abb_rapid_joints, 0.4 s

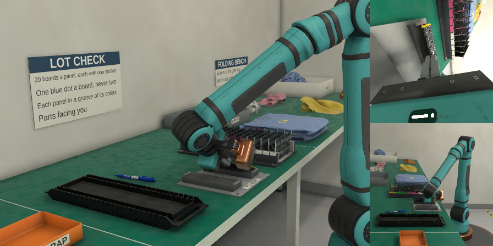R joints -66 -2 127 -34 99 -124, 324 290 46, 26 -77 -58, 18 -55 82, 1. Camera -524 1111 407, 77 -61 -20, -63 -78 -3
MoveAbsJ [-66.0,-1.5,126.7,-33.9,99.1,-123.7], vmax, fine, tool0;
g_MoveTo 1.0;

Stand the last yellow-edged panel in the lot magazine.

MoveAbsJ [-63.3,-5.9,121.3,-34.2,104.9,-127.7], vmax, fine, tool0;
g_MoveTo 0.1;
